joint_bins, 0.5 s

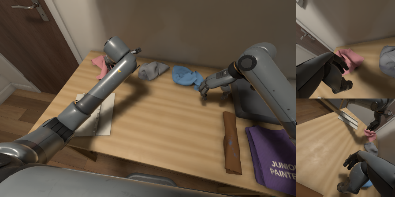R joints 24 50 -19 115 74 -94 -38, 502 -225 101, -3 -26 -97, 14 96 -26, 53, tips 17 12 124, 27 81 125, 6 81 125, -16 81 121. L joints 27 27 -27 101 2 -100 71, 609 232 91, 0 -1 -100, -76 -65 1, 32, tips 17 -22 124, 26 -71 124, 6 -71 125, -15 -72 121. Torso joints 595. Base. Head 8 55. Camera 122 10 579, 57 8 -82, 14 -99 0

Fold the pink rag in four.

128 128 128 128 128 128 128 140 128 128 128 128 128 128 128 128 128 128 128 128 161 108 125 67 119 117 172 85 128 128 128 128 128 128 128 128 128 128 128 128 128 128 128 128 128 128
